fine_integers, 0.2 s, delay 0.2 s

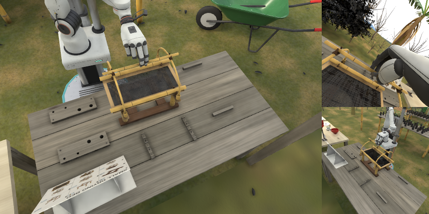R 455 328 369, 42 2 -91, 90 7 42, 8, tips 21 51 176, 33 80 178, 8 80 178, -14 61 80, -31 59 72. Base. Camera 1160 146 1189, -45 20 -87, 31 95 6
45462,32753,36940,19037,20579,4480,783,2087,5097,17650,3339,8016,17788,808,8004,17797,-1418,6105,7978,-3101,5909,7230,0,0,0

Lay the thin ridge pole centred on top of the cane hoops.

45418,32742,37074,19043,20572,4479,968,2096,4947,17661,3367,8190,17786,830,8131,17805,-1437,6143,7947,-3029,5867,7275,-7,4,0
